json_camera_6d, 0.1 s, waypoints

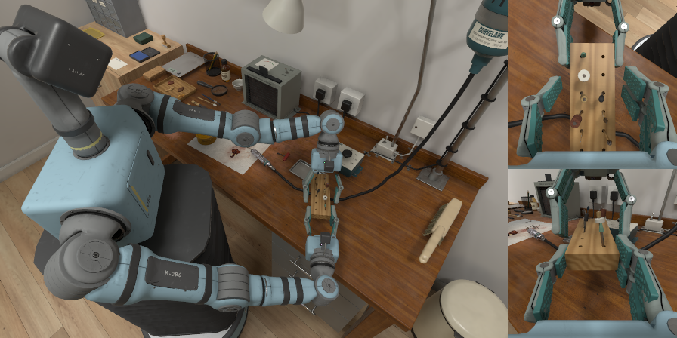R 202 134 856, 13 -72 68, 99 7 -12, 58. L 207 85 869, -4 94 35, -99 -8 11, 80. Camera 846, -5 -64 -77
{"right": {"position": [0.202, 0.134, 0.856], "rotation": [-0.039, -0.688, -0.725, 0.991, 0.068, -0.118], "gripper": 0.058}, "left": {"position": [0.207, 0.085, 0.869], "rotation": [-0.129, 0.344, -0.930, -0.991, -0.078, 0.108], "gripper": 0.080}}

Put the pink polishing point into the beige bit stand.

{"right": {"position": [0.201, 0.133, 0.855], "rotation": [-0.046, -0.687, -0.725, 0.991, 0.063, -0.122], "gripper": 0.048}, "left": {"position": [0.207, 0.083, 0.868], "rotation": [-0.129, 0.342, -0.931, -0.991, -0.076, 0.110], "gripper": 0.080}}
